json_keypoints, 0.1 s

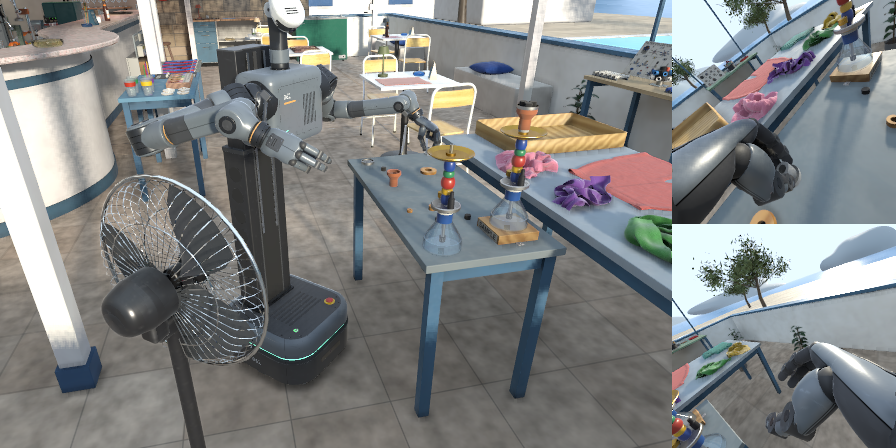R 477 -373 1110, 34 74 -58, 91 -42 -1, 46, tips 17 15 123, 26 78 125, 6 78 124, -13 40 67. L 365 555 867, 3 -9 -100, -93 -36 0, 12, tips 16 -34 123, 25 -62 124, 6 -64 124, -14 -43 56. Base. Camera 1142 -1258 1492, -51 73 -45, 83 56 -1
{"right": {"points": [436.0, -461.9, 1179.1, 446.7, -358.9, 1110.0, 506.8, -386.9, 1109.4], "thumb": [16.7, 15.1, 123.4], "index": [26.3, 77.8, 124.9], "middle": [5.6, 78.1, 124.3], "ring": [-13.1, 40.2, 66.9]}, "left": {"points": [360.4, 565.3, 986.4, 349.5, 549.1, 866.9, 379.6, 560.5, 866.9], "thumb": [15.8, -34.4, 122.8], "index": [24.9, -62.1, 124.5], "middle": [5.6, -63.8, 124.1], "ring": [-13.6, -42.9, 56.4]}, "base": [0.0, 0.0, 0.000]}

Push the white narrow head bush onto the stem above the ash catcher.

{"right": {"points": [435.8, -462.1, 1179.1, 446.3, -359.0, 1110.0, 506.7, -387.1, 1109.4], "thumb": [17.0, 14.6, 123.5], "index": [25.9, 78.4, 124.2], "middle": [5.6, 78.2, 124.2], "ring": [-13.3, 40.6, 67.0]}, "left": {"points": [390.6, 523.6, 1006.2, 385.2, 509.2, 886.8, 404.1, 515.7, 886.8], "thumb": [21.8, -68.0, 106.7], "index": [22.9, -42.4, 116.5], "middle": [5.6, -46.5, 116.1], "ring": [-13.5, -42.9, 56.3]}}
